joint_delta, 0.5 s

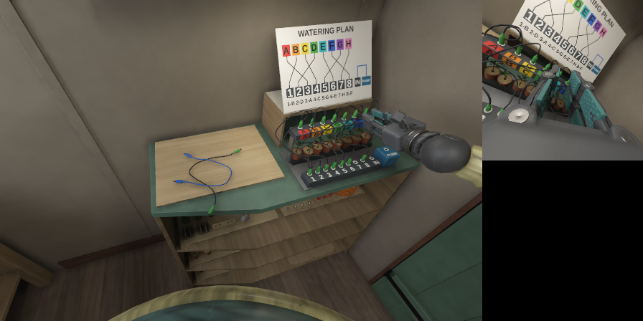R joints 108 73 67 126 15 29 60, 781 -278 1132, 90 37 -24, 43 -83 35, 21. Torso joints 665. Base. Camera 130 15 1517, 70 14 -70, 20 -98 0

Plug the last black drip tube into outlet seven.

R626419394551738500237500 T504 B500500500
